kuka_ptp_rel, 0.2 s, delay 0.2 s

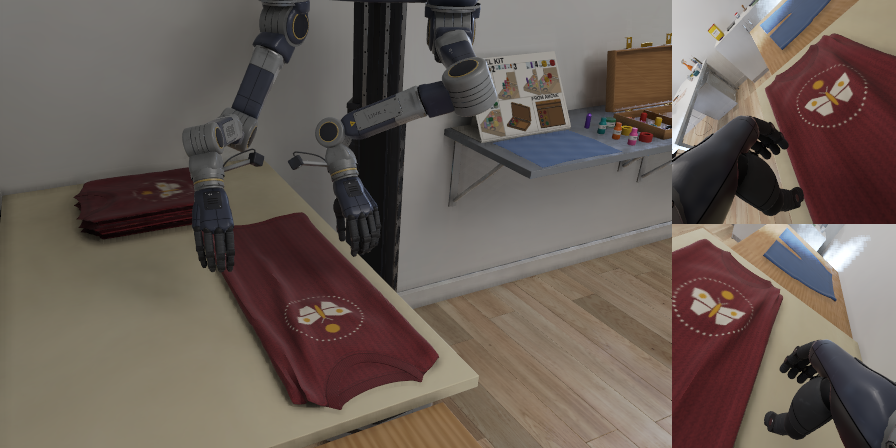R joints 19 43 -33 63 35 -66 -22, 634 -155 902, -1 -1 -100, 86 51 -2, 55, tips 15 12 124, 21 82 125, 4 81 125, -13 81 122, -28 84 109. L joints 10 77 -114 87 47 -88 130, 483 67 888, 0 0 -100, -76 -65 0, 54, tips 15 -12 124, 21 -81 125, 4 -82 125, -13 -82 122, -28 -84 109. Torso joints 653. Base. Camera 1591 338 1505, -86 -23 -45, -26 96 0

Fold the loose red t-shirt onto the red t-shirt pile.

R: PTP_REL {A1 -2.39, A2 -0.05, A3 2.12, A4 -0.98, A5 -0.59, A6 -0.35, A7 -1.80}
R: GRIP(54.4)
L: PTP_REL {A1 0.03, A2 0.08, A3 0.07, A4 0.08, A5 0.06, A6 -0.06, A7 -0.04}
